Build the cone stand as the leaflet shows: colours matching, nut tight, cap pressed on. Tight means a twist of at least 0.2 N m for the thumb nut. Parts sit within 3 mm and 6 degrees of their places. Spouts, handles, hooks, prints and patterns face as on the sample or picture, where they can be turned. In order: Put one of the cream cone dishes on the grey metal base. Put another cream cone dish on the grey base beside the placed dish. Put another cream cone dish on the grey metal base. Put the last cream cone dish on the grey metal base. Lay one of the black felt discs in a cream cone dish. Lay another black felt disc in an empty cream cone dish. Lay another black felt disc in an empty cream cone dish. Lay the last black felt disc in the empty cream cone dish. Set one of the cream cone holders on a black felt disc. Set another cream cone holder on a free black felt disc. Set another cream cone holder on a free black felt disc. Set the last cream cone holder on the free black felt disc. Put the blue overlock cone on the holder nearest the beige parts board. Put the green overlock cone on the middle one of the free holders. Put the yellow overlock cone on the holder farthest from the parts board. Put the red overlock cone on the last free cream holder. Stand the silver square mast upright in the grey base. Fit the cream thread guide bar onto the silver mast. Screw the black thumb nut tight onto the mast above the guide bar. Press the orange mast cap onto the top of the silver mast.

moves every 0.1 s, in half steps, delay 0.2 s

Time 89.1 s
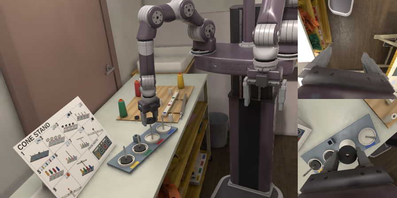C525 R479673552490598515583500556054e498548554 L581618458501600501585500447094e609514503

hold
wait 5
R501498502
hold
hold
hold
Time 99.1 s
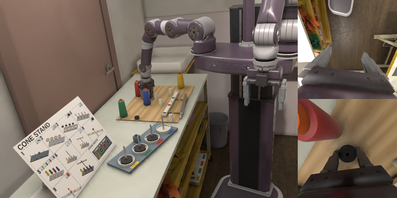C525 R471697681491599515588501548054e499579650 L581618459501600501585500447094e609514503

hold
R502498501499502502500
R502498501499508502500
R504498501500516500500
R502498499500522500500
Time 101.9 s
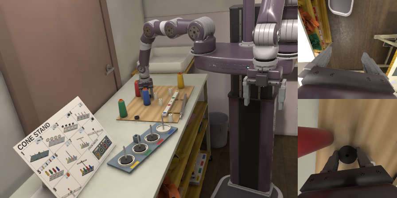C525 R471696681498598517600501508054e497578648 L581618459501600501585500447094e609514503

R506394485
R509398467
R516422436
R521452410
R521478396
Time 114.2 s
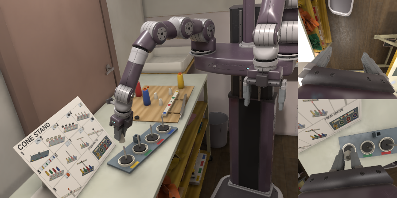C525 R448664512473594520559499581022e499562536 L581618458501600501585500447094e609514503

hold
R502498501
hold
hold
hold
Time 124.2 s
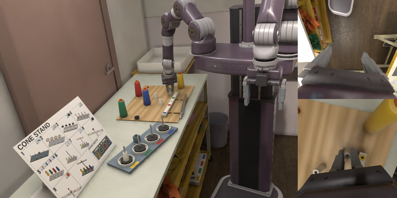C525 R510691688497594534600500507023e522571650 L581618459501600501585500447094e609514502

R464442438
R451468415
R444484405
R443490402e438484441 Le500498500
R443492402
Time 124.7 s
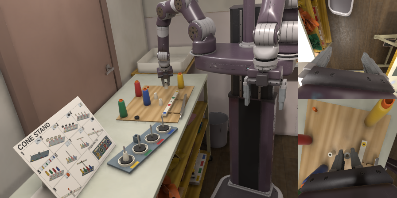C525 R503677676497594535600500507023e516556641 L581618459501600501585500447094e609514502

R445490401
R448490400
R450490398
R452490397
R455490396
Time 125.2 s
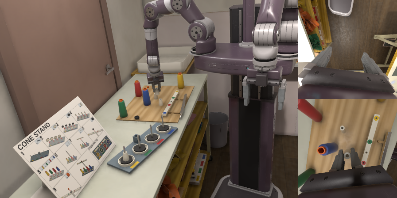C525 R488674650497594535600500507023e501552623 L581618459501600501585500447094e609514502

R459490395
R464490394500500500500
R466490393
R469490391
R473490390
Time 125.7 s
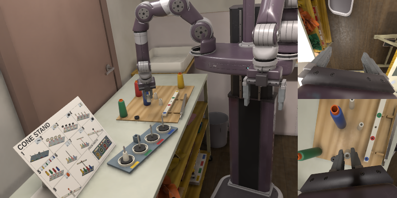C525 R476672622497594535600500507023e490549600 L581618459501600501585500447094e609514502

R477490390
R482490389
R482490389
R486490388
R489490387
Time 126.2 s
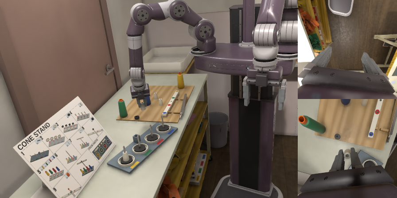C525 R469669593497594535600500507023e487548577 L581618459501600501585500447094e609514502

R493490386
R495492386
R495492386
R495490386
R496490391
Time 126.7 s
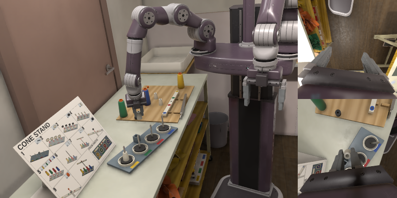C525 R466667563497594535600500507023e491549556 L581618459501600501585500447094e609514502

R496492397
R498494418
R499494444
R499496473
R500498492
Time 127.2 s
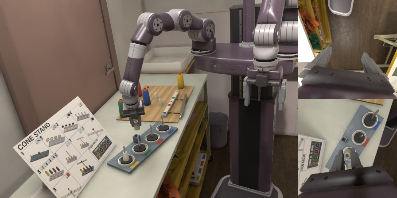C525 R465665536498594535600500507023e497554543 L581618458501600501585500447094e609514503

hold
hold
hold
hold
hold
R503498503
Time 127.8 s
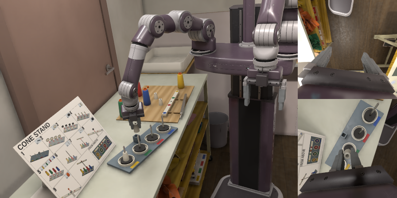C525 R465665532498594534600500507023e498556541 L581618459501600501585500447094e609514503

hold
hold
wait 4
R502508501
R502518501
R502522501
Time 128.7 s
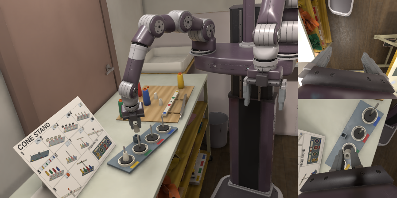C525 R465665532498594534600500507023e498556541 L581618459501600501585500447094e609514503

R502520501
R502520501
R502520501
R502532501
R502546501
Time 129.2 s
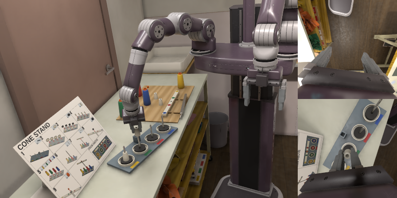C525 R465670532498594534600500507023e497561540 L581618459501600501585500447094e609514503

R502558501
R502560501
R501548502
R501532502499500502510
R502514501499500502508
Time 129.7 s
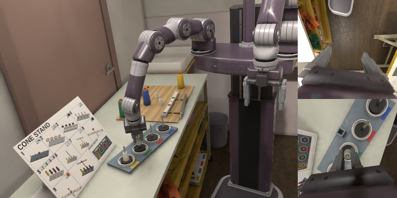C525 R465683532498594534600499507023e496573539 L581618459501600501585500447094e609514503

R504504501
hold
hold
hold
R502476501
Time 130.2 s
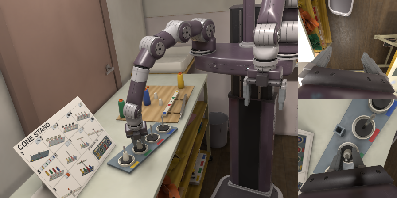C525 R465688532497594534600500507031e496577539 L581618459501600501585500447094e609514503

R501452504500500500505
R501428519
R503420540500502500500
R504436572
R505462599501504498500
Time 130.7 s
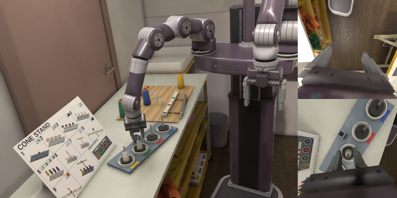C525 R465677535497594534600501507036e496568540 L581618458501600501585500447094e609514503

R506478612501504498500
R505484614502504499500
R506486616502504501500
R508486617502504501500
R511486615502506501500
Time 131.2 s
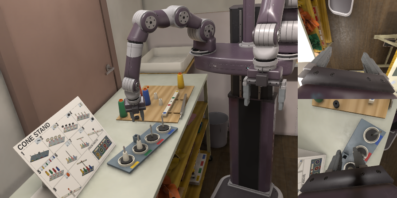C525 R465669561499594534600500504036e491552554 L581618459501600501585500447094e609514502

R513486614
R515484615500504500500
R515484615500504500500e487480582 Le498502499
R515486615502504501500
R518486613502504499500
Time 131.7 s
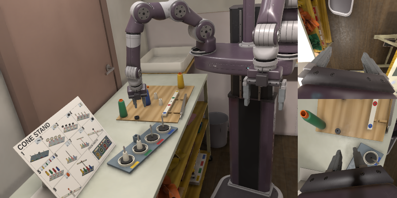C525 R468666591500594533600500500036e488546574 L581618459501600501585500447094e609514502

R520486614502504499500
R521486614502504501500
R524486613502504501500
R524484613502504501500
R526484613502504501500
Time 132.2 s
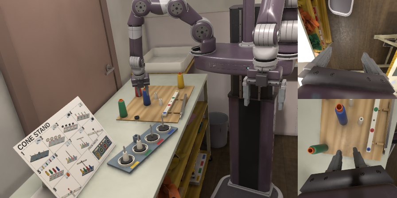C525 R472663621501594533600500497036e488541598 L581618459501600501585500447094e609514502

R526484613502504501500
R528484612502504501500
R530486613502504501500
R532488613502504501500
R531496611502504501500
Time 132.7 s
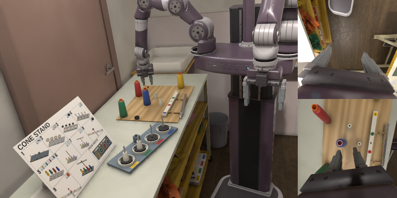C525 R479659650502594533600500493036e496539620 L581618459501600501585500447094e609514502

R527522601502504501500
R523552586502504501500
R516578554
R509590526
R504578509
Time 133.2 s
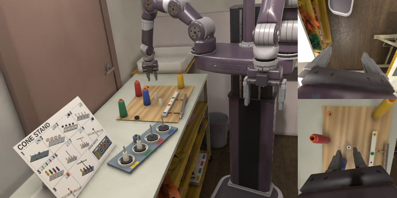C525 R486666676503594533600500490036e502545638 L581618459501600501585500447094e609514502

R501554502
R500526500
hold
R502500501
hold
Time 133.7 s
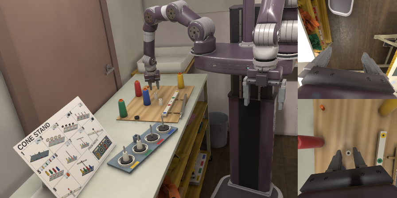C525 R486681677503594534599500490036e501561643 L581618459501600501585500447094e609514502

hold
hold
R501512498
R501526496
R503538497
R503542497
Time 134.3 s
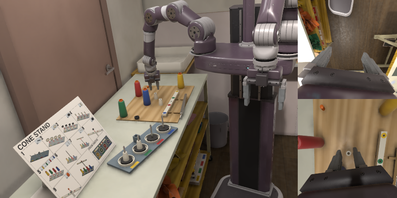C525 R486682677503594534600500490036e501562642 L581618459501600501585500447094e609514502

R502538499
R502530499
R502516499
hold
hold
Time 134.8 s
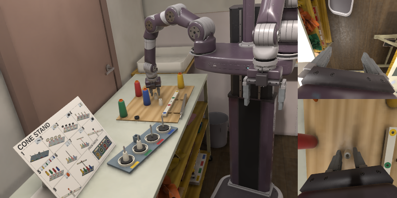C525 R486692677503594534599500490036e500572643 L581618459501600501585500447094e609514502

R502498501500500500496
R502498501
R502498501500500500496
hold
R502498499500500500496
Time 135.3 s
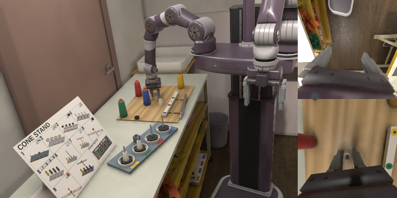C525 R486693677503594534599500490032e500573643 L581618459501600501585500447094e609514502

hold
R501498498500500500496
hold
R502498501500500500496
R502498501500500500505
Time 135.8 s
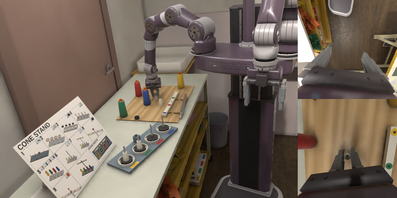C525 R486693677504594534599500490024e500573643 L581618459501600501585500447094e609514502

hold
R502498499
hold
R502494499
R502478499
R502454501
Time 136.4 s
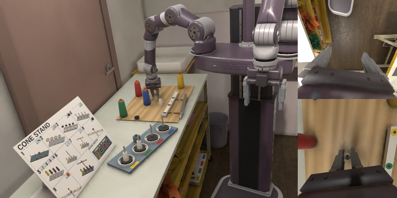C525 R486693677504594534599500490024e500573643 L581618459501600501585500447094e609514502

R502426501
R503406497
R501396484
R495400467
R487424438
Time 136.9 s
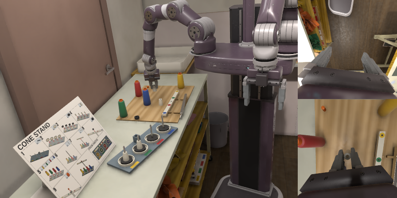C525 R486676677503594534600500490024e501559642 L581618459501600501585500447094e609514502

R480454411
R476480395
R475496391
R476502389500500500500e461496426 Le500502500
R477504390
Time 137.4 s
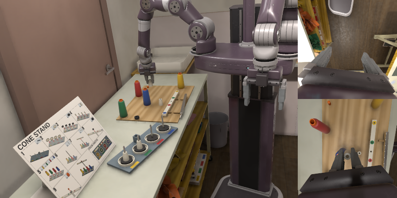C525 R481662656504594534599500490024e499542628 L581618459501600501585500447094e609514502

R479504390
R482502389
R487502386
R489502387
R493504388
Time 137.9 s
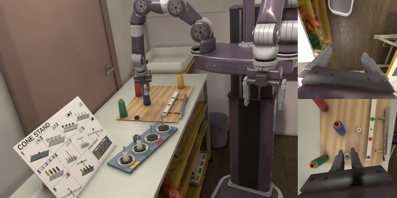C525 R474663627503594535599500490024e490542606 L581618459501600501585500447094e609514502

R496504389
R501502388
R505502387
R510502386
R513502387
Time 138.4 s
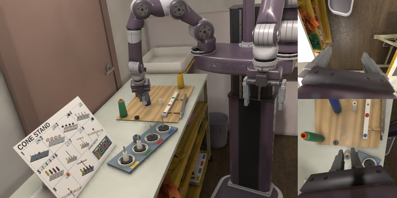C525 R473664597503594535600500490024e488542583 L581618459501600501585500447094e609514503

R515502388
R519502389
R522502394
R526504401
R522502423
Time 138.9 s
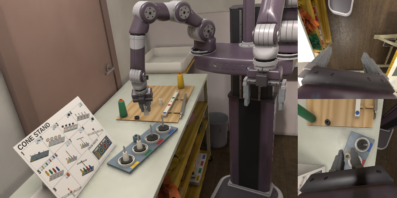C525 R476664568503594535600500490024e492544560 L581618459501600501585500447094e609514503

R517500447
R510500474
R505500491500500500500
hold
hold
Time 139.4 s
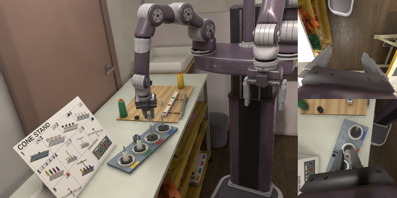C525 R480665553503594534600500490024e498546549 L581618459501600501585500447094e609514503

hold
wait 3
R499508502
R499518502
R499522502
R499522502
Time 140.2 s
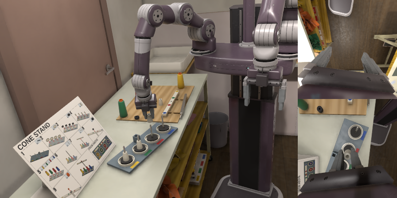C525 R480666552504594534599500490024e498547548 L581618459501600501585500447094e609514503

R501520502
R501522502
R502532501
R502546501
R502556501
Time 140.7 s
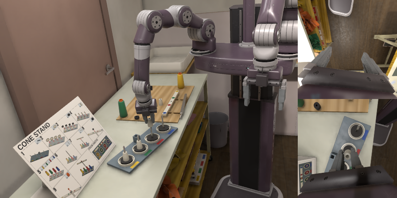C525 R480672553504594534600500490024e496553547 L581618459501600501585500447094e609514503

R502558501
R502548501
R502534501499500502510
R502516501499500502508
hold
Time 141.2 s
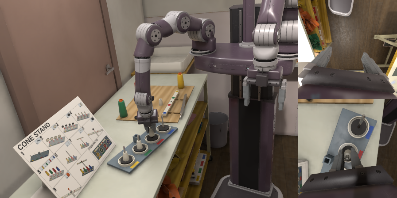C525 R480686553504594535599500490024e494566545 L581618459501600501585500447094e609514503

R502498501498500499500
hold
R501498502
hold
hold
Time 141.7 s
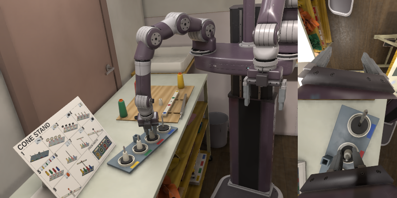C525 R480688552504594534599500490032e493568545 L581618459501600501585500447094e609514503

hold
R502478501
R502452501
R501424504
R501408513500500500505
R494412536
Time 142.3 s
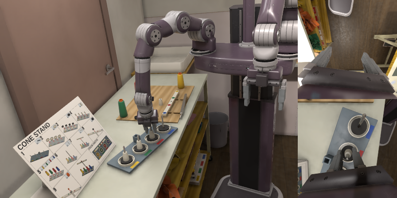C525 R480684553503594534599500490032e494563546 L581618459501600501585500447094e609514503

R488428565
R482460591
R480492607
R483508612
R489510611
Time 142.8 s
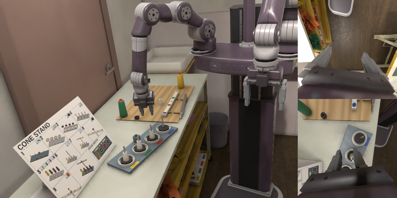C525 R477665565503594533599500490037e494545557 L581618459501600501585500447094e609514503

R497512613
R503512613
R509512613
R516510611
R523510610
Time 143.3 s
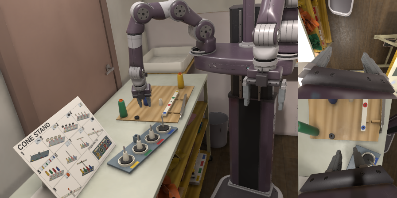C525 R474668594504594533599500490037e487546578 L581618459501600501585500447094e609514503

R527512610e508512590
R534512607
R541510605
R545510604
R550512602
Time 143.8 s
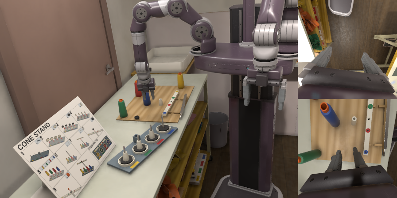C525 R479672623504594533599500490037e489549602 L581618459501600501585500447094e609514502

R552518594
R549524583
R535532554
R518534526
R506522508
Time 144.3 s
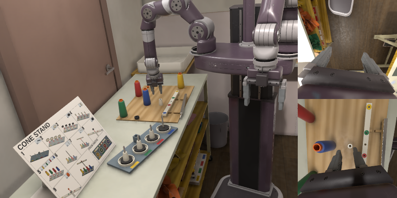C525 R491676649503594534599500490037e499554624 L581618459501600501585500447094e609514502

R504508501
hold
hold
hold
hold
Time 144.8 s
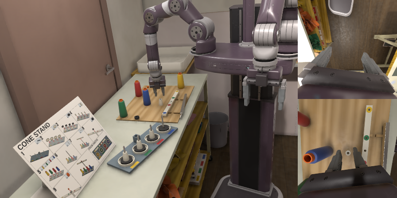C525 R493681652504594534599500490037e501559626 L581618459501600501585500447094e609514502

R500512500
R501526498
R502536499
R502540499
R502536499
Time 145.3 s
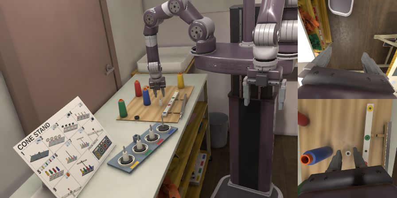C525 R493684652504594534599500490037e500562627 L581618459501600501585500447094e609514502

R502528501
R502514501
R502504499
hold
R502498501500500500496
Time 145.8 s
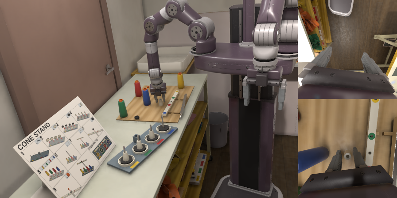C525 R493693652504594534599500490037e499570627 L581618459501600501585500447094e609514502

hold
R502498501500500500496
hold
R502498499499500502496
hold
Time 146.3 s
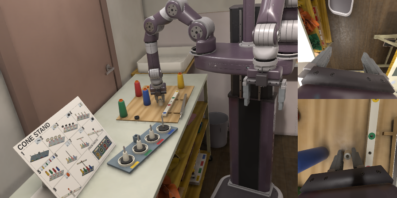C525 R493693652504594534599500490029e499570627 L581618459501600501585500447094e609514502

R502498501500500500496
hold
R502498501500500500496
hold
R502498499500500500496
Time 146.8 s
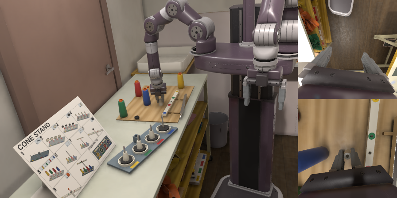C525 R493693652503594534599500490023e500570627 L581618459501600501585500447094e609514502

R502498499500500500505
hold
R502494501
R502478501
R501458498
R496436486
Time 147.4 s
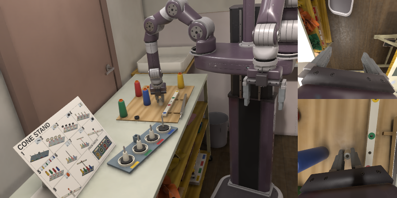C525 R493692652503594534599500490023e500570627 L581618459501600501585500447094e609514502

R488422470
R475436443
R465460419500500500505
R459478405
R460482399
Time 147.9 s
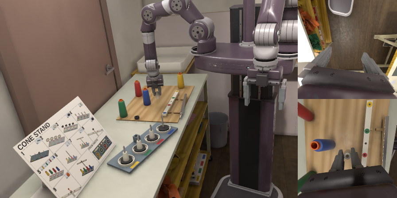C525 R489677643503594535599500490024e498555620 L581618459501600501585500447094e609514502

R465484396
R471482396498500499500
R480482395
R488482395
R499482394
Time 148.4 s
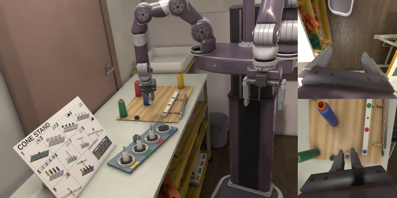C525 R479672616503594535599500490023e490550598 L581618459501600501585500447094e609514502

R512482393
R528484396
R543484402
R554484413e527484420 Le500502500
R561486426
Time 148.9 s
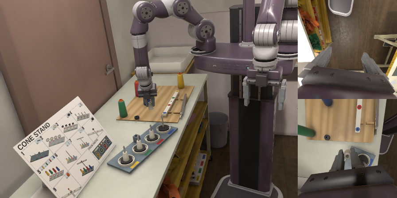C525 R482667588503594535599501490023e491545574 L581618459501600501585500447094e609514502

R555492447
R543494466
R525498484
hold
hold
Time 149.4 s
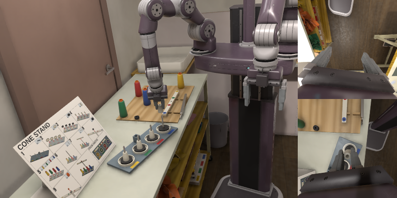C525 R494665573503594534600501490023e499542558 L581618458501600501585500447094e609514503

hold
R502498501
hold
hold
hold
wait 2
